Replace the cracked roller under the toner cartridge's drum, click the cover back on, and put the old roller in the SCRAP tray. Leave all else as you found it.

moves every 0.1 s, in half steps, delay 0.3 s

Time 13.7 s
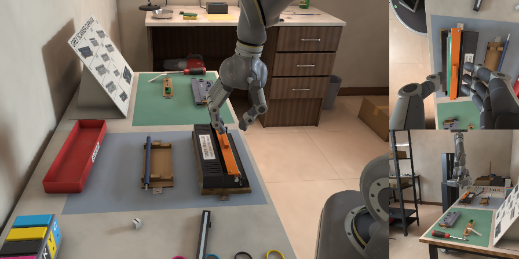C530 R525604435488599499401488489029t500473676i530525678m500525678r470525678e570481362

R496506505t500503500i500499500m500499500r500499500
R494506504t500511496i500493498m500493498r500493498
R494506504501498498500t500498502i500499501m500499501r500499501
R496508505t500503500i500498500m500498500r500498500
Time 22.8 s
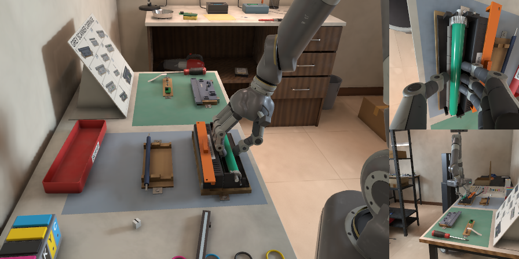C530 R526625439463593495408463489023t500477676i530523678m500523678r470524678e569487379

Rt500528486i500483494m500482494r500483494
Rt500529485i500482494m500482494r500482494
Rt500527486m500482493
Ri500482494
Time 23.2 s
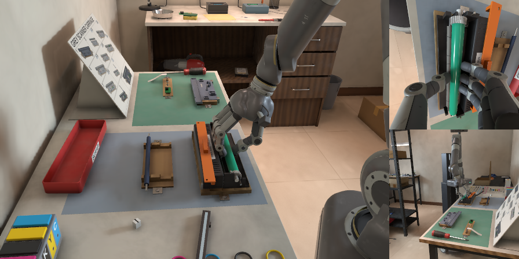C530 R526625439464593496408463489017t500482674i530522677m500522678r470522677e569487379

hold
Rt500526487
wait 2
R501500498
R501492498
R501484498
R502476501
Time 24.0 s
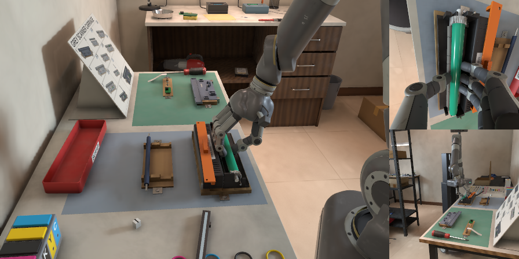C530 R526625439464593496408463489016t500483674i530522678m500522678r470522677e569487379

R502470501
R498462499
R492448499501500498500
R479442497500500496500
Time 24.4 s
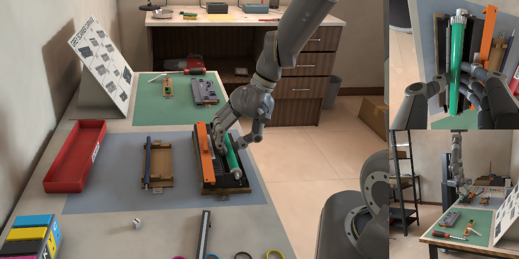C530 R526621439464593495407464489016t500483674i530522678m500522678r470522678e570485375

R452456494500500489500
R425476491502500486500
R405490486502500481500
R400496484503502479500
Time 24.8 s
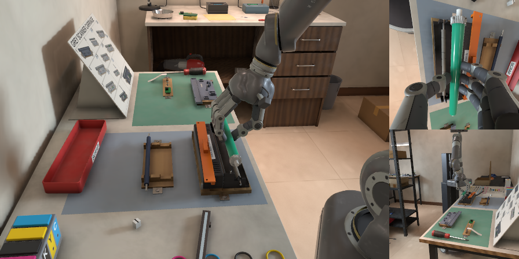C530 R524611438466594496407465489016t500483674i530522678m500522678r470522678e571483369

R399504486502500481500
R404512485503500484500
R420530488502500486500
R441546491501500492500
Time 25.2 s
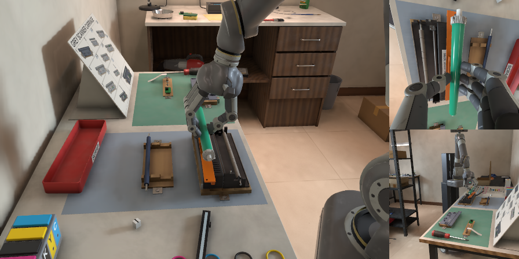C530 R503608435481598497403480489016t500483674i530522678m500522678r470522678e560485370

R459558495
R473562497502500501500
R484552497
R492536499
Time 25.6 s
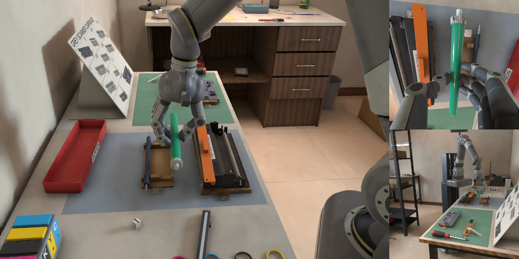C530 R487616433490599498401490489016t500483674i530522678m500522678r470522678e548491376

R498524499
R500516500
R500510500
hold
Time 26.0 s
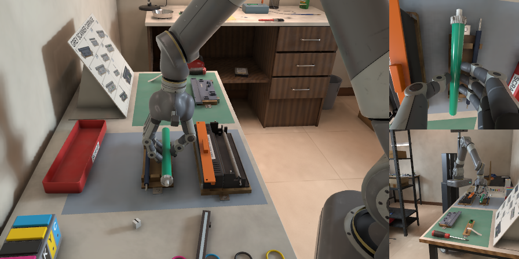C530 R484626433490599499401490489016t500483674i530522678m500522678r470522678e544495379

hold
Rt500519491i500486495m500486495r500486495
Rt500507498i500495499m500495499r500495499
Rt500499500i500501500m500501500r500501500
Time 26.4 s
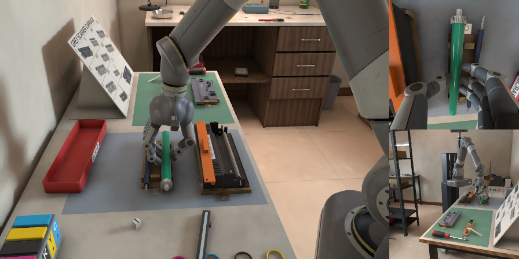C530 R484628433489599499401489489016t500483674i530522678m500522678r470522678e543495379

Rt500498500i500502500m500502500r500502500
hold
hold
R500500500
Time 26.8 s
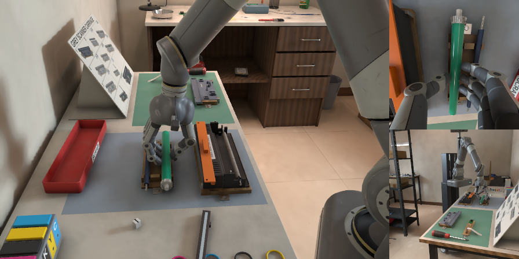C530 R484628433489599499401489489021t500480674i530524678m500524678r470524678e543495379

R503488499
R505474498498504499500t500496501i500496500m500496500r500497500
R510452498498516499500t500496502r500496500
R515436496498530499500i500496500m500496500r500496500
R523432493496544500500t500498501i500496500m500495500r500496500
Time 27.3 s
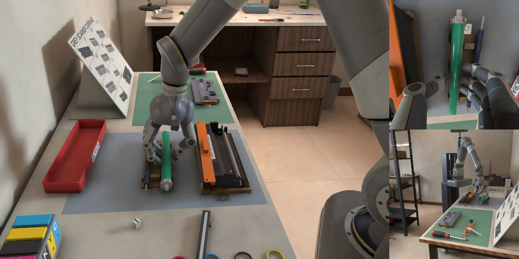C530 R484626433489599499401489490021t500480674i530524678m500524678r470524678e544494378

R527440493494554499500i500496500r500496500
R534454493492564499500t500506498i500498499m500498499r500498499
R540468489490574498500t500519493i500492497m500492497r500492497
R547480488490582498500t500504500i500499500m500499500r500498500
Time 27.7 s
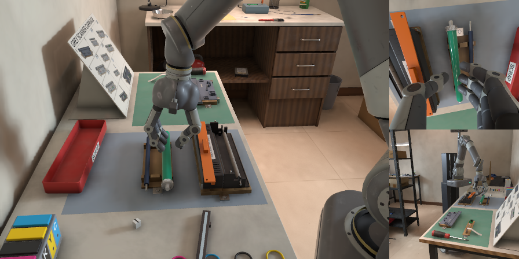C530 R488613432489599499402489516019t500476676i530519678m500519678r470519678e551488370

R549488489490588498500t500500501r500501501
R550494487490592498500t500507498i500495499m500495499r500496499
R550498485490596498500t500500501i500500501m500500501r500500501
R550500485490598498500t500507498i500496499m500496499r500496499
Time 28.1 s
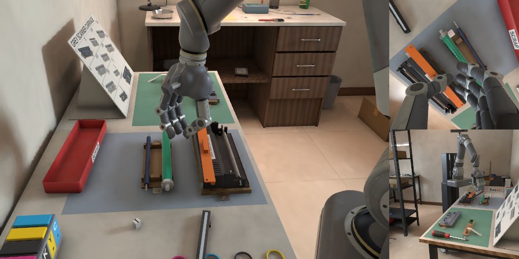C530 R497607429489599499427493568006t500485673i530515677m500514677r470515677e557485364

R551500488488598497500t500494503i500504502m500504502r500503502
R551500488488598497500i500503501m500503501
R551502488490598498500r500503501
R550506487490594498500
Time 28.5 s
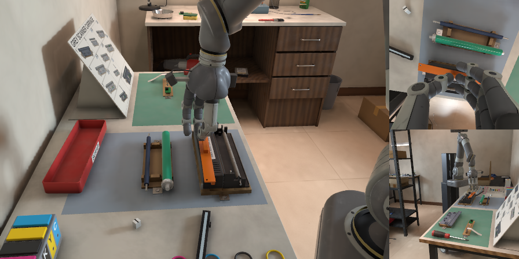C530 R507606427489599499483499598002t500487673i530513677m500513677r470514677e561483359

R547510488490590498500m500501500
R542518490493584497500
R540524489493578497500
R533528491493570497500
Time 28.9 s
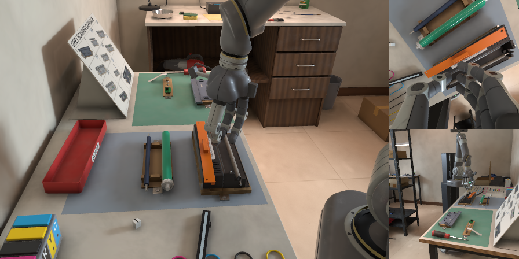C530 R520607423490599498560508579010t500482676i530516678m500516678r470516678e568480355

R527530494494560499500
R518530495496548500500
R512524497496538498500
R505512498498520499500
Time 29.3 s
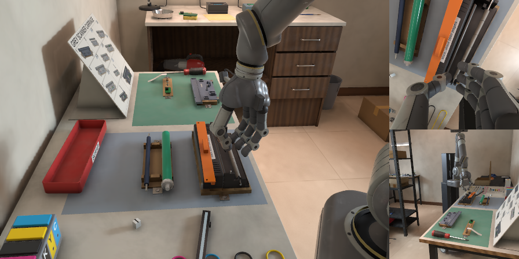C530 R528612421490600498594510534011t500482676i530516678m500516678r470516678e569480355

R502504501500506500500
hold
hold
hold
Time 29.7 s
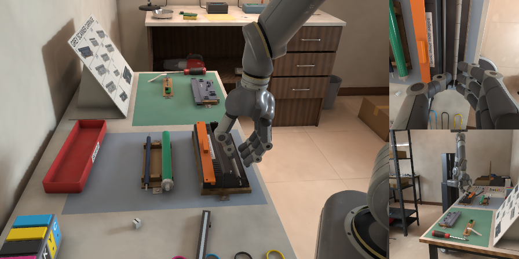C530 R530617421490599499599510511011t500482676i530516678m500516678r470516678e568481356

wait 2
R498510499
R498522499
R498532499
R498538499
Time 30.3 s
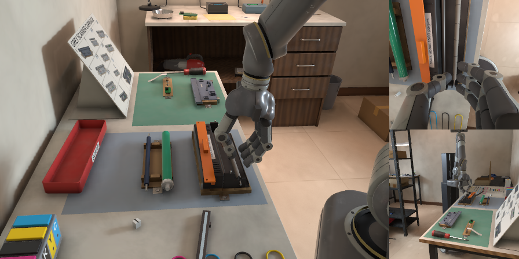C530 R530617421490599499599510511011t500482676i530516678m500516678r470516678e567481356

R498534499
R500524500
R500518500
R500516500t500504500i500496500m500496500r500496500
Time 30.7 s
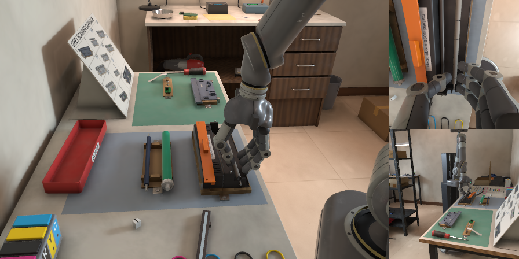C530 R529624420490600498599510511011t500482676i530516678m500516678r470516678e561483360

R500510500t500505500i500495500m500495500r500495500
R498508499t500499500i500501500m500501500r500501500
R498508499501498498500t500512495i500496498m500495498r500495498
Rt500524488i500489495m500489495r500489495
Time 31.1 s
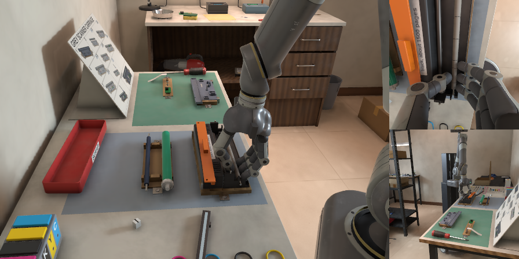C530 R530628421490599499599510511008t500483676i530514678m500515678r470515678e559483362

R498508499500500500500t500532482i500484493m500484493r500484493
Ri500484493
Ri500483493m500484493
hold
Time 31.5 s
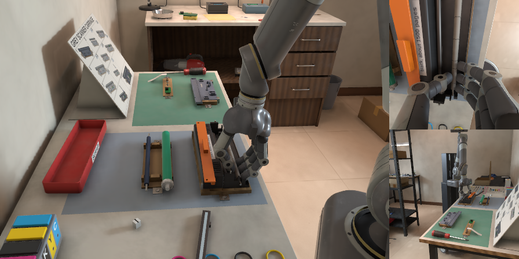C530 R529628421491600499599509512005t500486675i530514677m500514677r470514677e559484362

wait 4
R498506504
R499504508
R498504514
R498504519
R497504521
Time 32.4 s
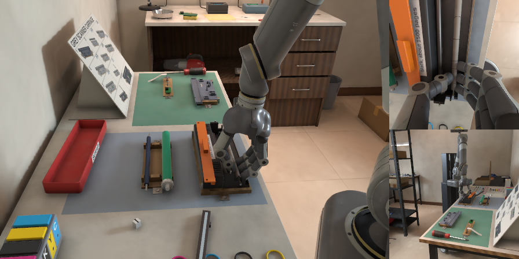C530 R529628421491600499599509512004t500486675i530513677m500513677r470513677e559484362

R497504521
R497504516
hold
hold
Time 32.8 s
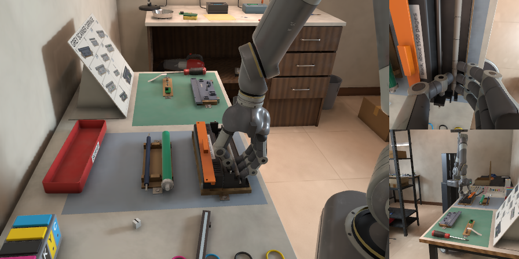C530 R529628423491600498599509511004t500486675i530513677m500513677r470514677e558484363

R499498506498500499500
R498492504496500500500
R499484502491500500500
R499478502489500500500
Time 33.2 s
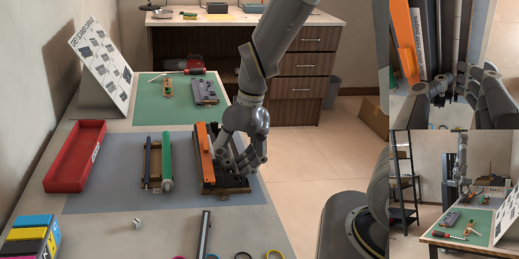C530 R529628423491600498599509511004t500486675i530513677m500513677r470514677e557484364

R499476502487500499500
R500476500486500498500
R501478492
R503484479496500500500
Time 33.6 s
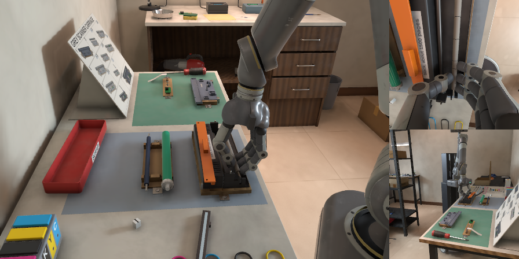C530 R529624424491599491599510510004t500486675i530513677m500513677r470514677e557485365

R505492469
R505494469
R502488475
R503474479503500499500
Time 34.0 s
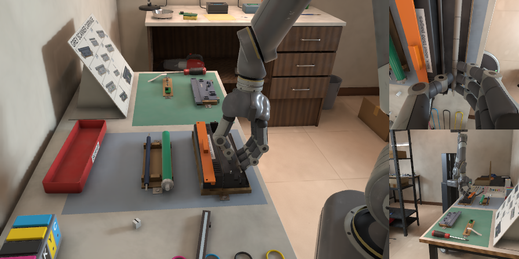C530 R529621421491599487599510510004t500486675i530513677m500513677r470514677e559484363

R499454487506500501500
R494440495510500502500
R472450499508500501500
R448468499504500502500
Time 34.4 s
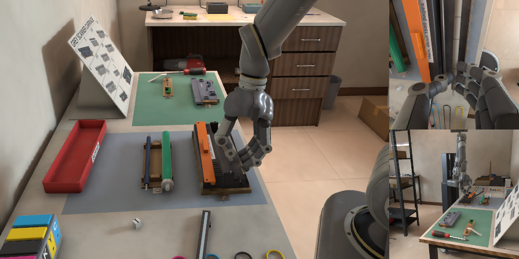C530 R530615417491599489599510510004t500486675i530513677m500513677r470514677e566481357

R420486504
R400496503500502500500
R392500502
R389500503502502501500
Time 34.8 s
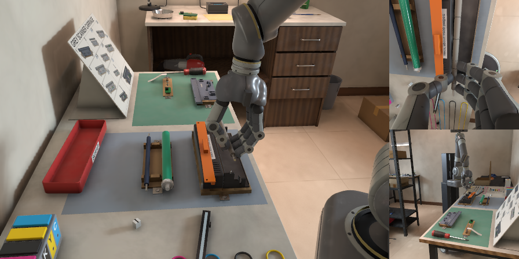C530 R519607417490599492599511510004t500486675i530513677m500513677r470514677e568480354

R391500504
R391500504501502503500
R391500504
R392500502501502503500
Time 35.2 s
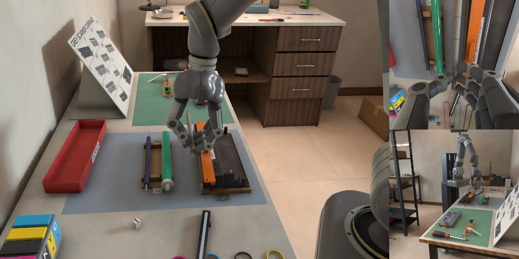C530 R495607418491599493599510509004t500486675i530513677m500513677r470514677e553484358

R394500503502502501500
R393500505502502501500
R391500504501502503500
R391500504
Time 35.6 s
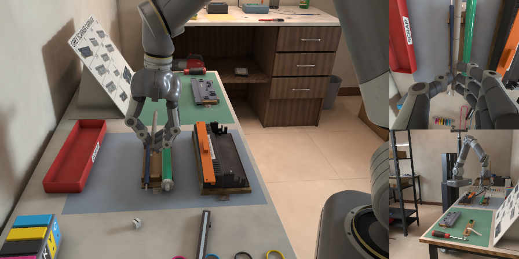C530 R471607419491599493599510507004t500486675i530513677m500513677r470514677e538491361

R391500504501502503500
R393502505
R398508503501502503500
R407516502
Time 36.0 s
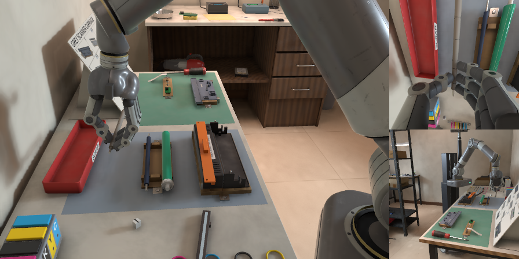C530 R450607419491599493599510506004t500486675i530513677m500513677r470514677e527499364

R423528501501502503500
R441536500
R461532498
R478522499
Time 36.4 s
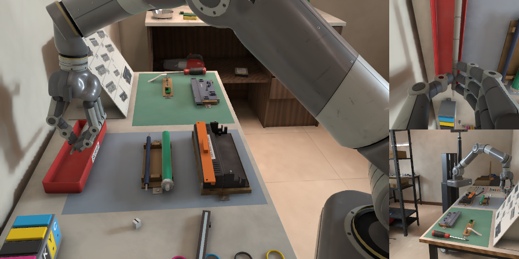C530 R426611420491599494599510505004t500486675i530513677m500513677r470514677e510516368

R491510500
R497502501
hold
hold
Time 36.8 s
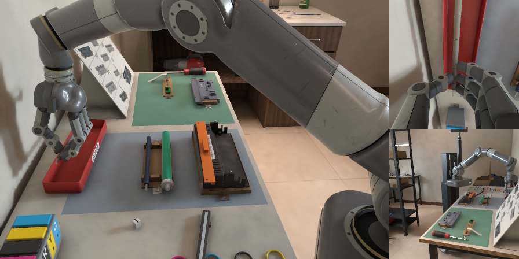C530 R421616419490599494599510505004t500486675i530513677m500513677r470514677e506522369

hold
R502508501
R502520501
R502534501
R500542500
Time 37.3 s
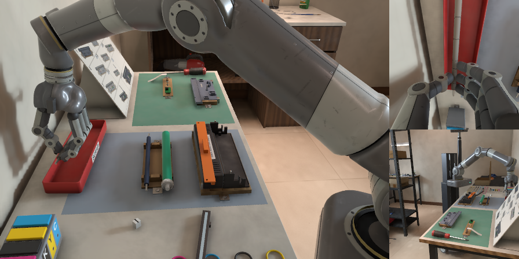C530 R420616420489599494599511505004t500486675i530513677m500513677r470514677e506522369

R502542501501502498500
R502532501
R500522500500500500500
R500516500
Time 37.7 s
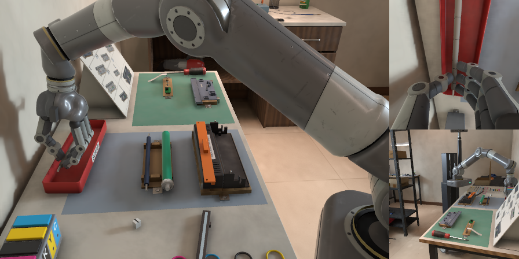C530 R421624420490599494599511504004t500486675i530513677m500513677r470514677e504525370

hold
R500502500
hold
hold
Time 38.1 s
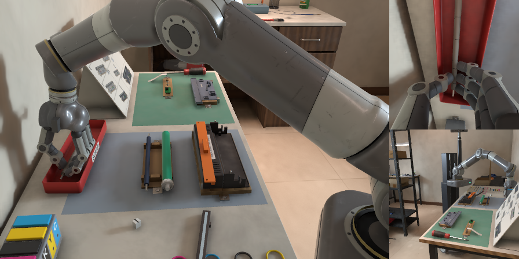C530 R421629420490599494599510504004t500486675i530513677m500513677r470514677e503527370

Rt500515493i500491496m500492497r500492497
Rt500499500i500499500m500499500r500499500
Rt500499500i500501500m500501500r500501500
Rt500499500i500502500m500502500r500502500
hold
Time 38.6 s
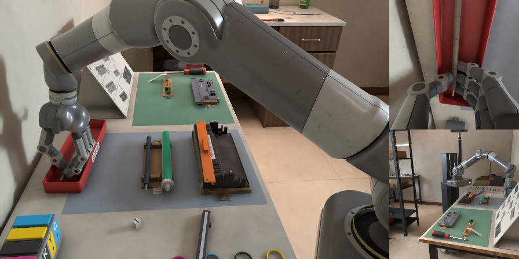C530 R421629420490599494599510504006t500485675i530514678m500514677r470514677e503527370

hold
R500492500
R500480500t500500499
R502464501t500499500i500501500
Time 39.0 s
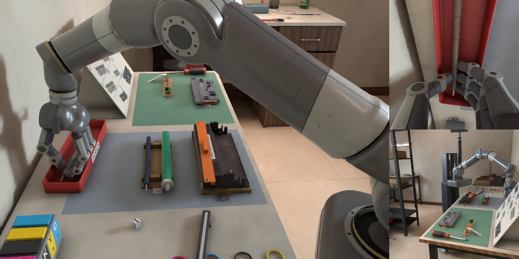C530 R421629420490599494599510504009t500484675i530516678m500516678r470516678e503527370

R506448501t500497500m500501500r500501500
R523448508502500496500t500497501i500502500m500502500r500502500
R545466516501498492500t500497501
R565488522502496490500
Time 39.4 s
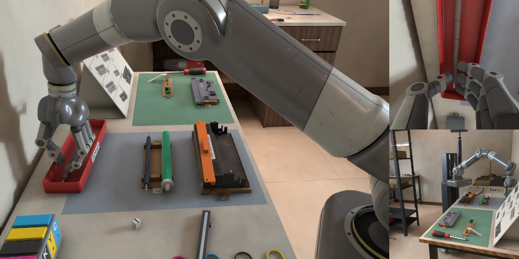C530 R421622420490599494599510504010t500483675i530516678m500516678r470516678e505523369

R577498528502496490500e528466506
R584502529503496488500e528468506
R585504529503498488500
R584506529504498486500
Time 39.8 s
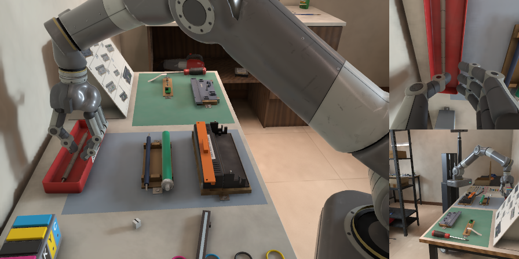C530 R432617424495600496600505506014t500481676i530518678m500518678r470518678e508518368

R583504530504496486500
R582504528503496488500
R580504527503496488500
R565502522502498490500
